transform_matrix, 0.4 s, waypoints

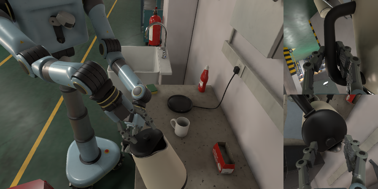R 753 -72 455, 44 36 -82, 16 87 47, 57. L 683 -83 294, 41 -72 -57, 89 16 44, 20. Camera 1010 -324 894, -56 54 -63, 69 72 0
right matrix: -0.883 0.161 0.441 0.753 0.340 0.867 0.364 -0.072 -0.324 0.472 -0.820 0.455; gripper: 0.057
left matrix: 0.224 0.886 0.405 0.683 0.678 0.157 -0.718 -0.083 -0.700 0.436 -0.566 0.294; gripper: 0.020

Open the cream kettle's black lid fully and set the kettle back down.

right matrix: -0.895 0.156 0.419 0.762 0.329 0.864 0.381 -0.066 -0.302 0.479 -0.824 0.438
left matrix: 0.265 0.859 0.438 0.683 0.686 0.151 -0.712 -0.083 -0.677 0.490 -0.549 0.298; gripper: 0.000
